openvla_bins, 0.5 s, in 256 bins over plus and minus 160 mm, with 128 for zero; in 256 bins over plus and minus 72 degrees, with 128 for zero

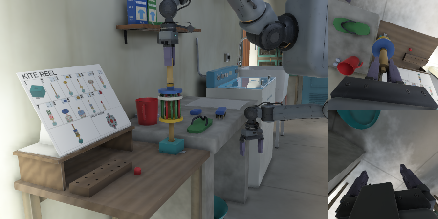R 447 218 1572, 3 98 21, 95 -9 30, 94. L 22 -190 1243, 2 98 21, -37 20 -91, 25. Base. Camera 1147, -3 -98 -21

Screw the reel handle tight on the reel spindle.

128 128 128 128 128 128 255 128 128 128 131 217 147 1 128 128 128
